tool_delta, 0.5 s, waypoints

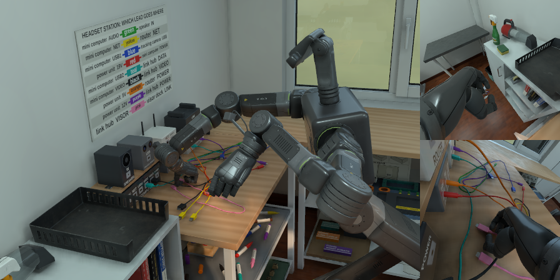R -153 911 1763, -15 97 21, 80 0 59, 4, tips 17 33 106, 18 60 108, 7 43 74, -10 40 66, -22 39 59. L -13 639 1178, -34 91 23, 57 0 82, 7, tips 17 -31 107, 18 -62 108, 6 -43 74, -10 -40 66, -22 -39 60. Base. Camera 907, -2 38 92, 100 6 0

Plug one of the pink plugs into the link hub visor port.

R501501501500500500496t504525484i506475483m500500497r500500497l501501497 L500500500500500500499t500500500i500500500m500500500r500500500l500500500 B500500500
